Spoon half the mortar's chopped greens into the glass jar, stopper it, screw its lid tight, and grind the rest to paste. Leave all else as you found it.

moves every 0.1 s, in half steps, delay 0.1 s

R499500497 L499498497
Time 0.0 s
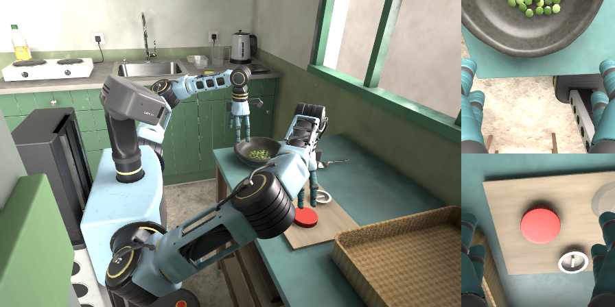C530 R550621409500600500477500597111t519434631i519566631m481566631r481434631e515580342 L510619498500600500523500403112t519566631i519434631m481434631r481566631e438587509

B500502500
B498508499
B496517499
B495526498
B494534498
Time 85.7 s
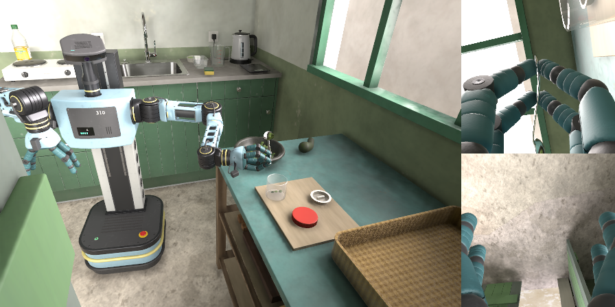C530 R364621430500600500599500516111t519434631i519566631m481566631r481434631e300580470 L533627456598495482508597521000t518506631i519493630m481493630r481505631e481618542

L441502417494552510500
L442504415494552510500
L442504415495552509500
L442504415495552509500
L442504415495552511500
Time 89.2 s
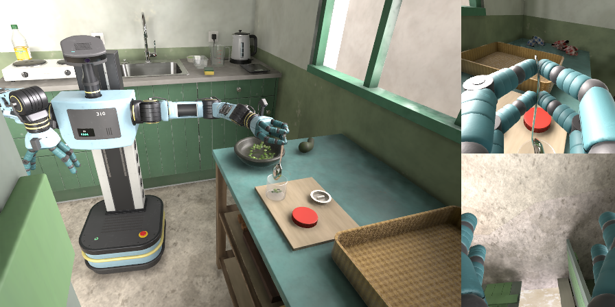C530 R364621430500600500599500516111t519434631i519566631m481566631r481434631e300581470 L544598446559499419420489442000t518506631i519493630m481492630r481505630e480618558

L469464481518500478500
L447446479534502464500
L432462507544510463500
L426492544550522472500
Re501502498 L425520576553530479500e485518566
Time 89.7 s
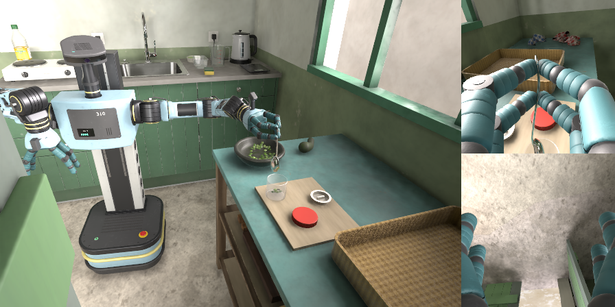C530 R364621430500600500599500516111t519434631i519566631m481566631r481434631e300581470 L532593448554510416417521449000t518506631i519493630m481492630r481505630e480618559

L425536592555534482500e480522575
L422542596556536485500e478526566
L421546597558536486500
L421546597558536486500
L423550594557534488500
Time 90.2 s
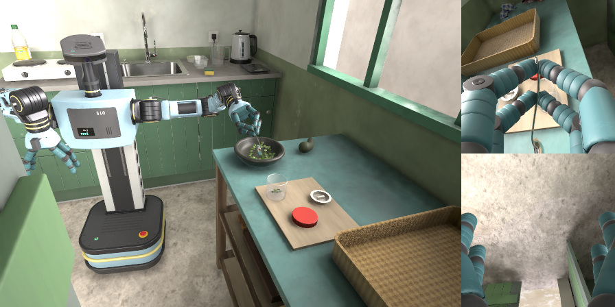C530 R364621430500600500599500516111t519434631i519566631m481566631r481434631e300581470 L516603468536539415413546484000t518506631i519493630m481492630r481505630e475623574

L430560584551530489500
L438570567540524492500
L453580542525514497500
L471580520514506499500
L493566503509500501500
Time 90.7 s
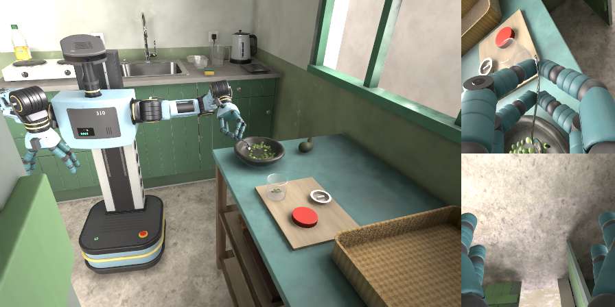C530 R364621430500600500599500516111t519434631i519566631m481566631r481434631e300581470 L505619479528556422414551506000t518506631i519493630m481492630r481505630e469626584

L512548491509494501500e503502495
L530530481512486500500e520488472
L543520472515480498500
L550516468517476496500
L553514467517474496500
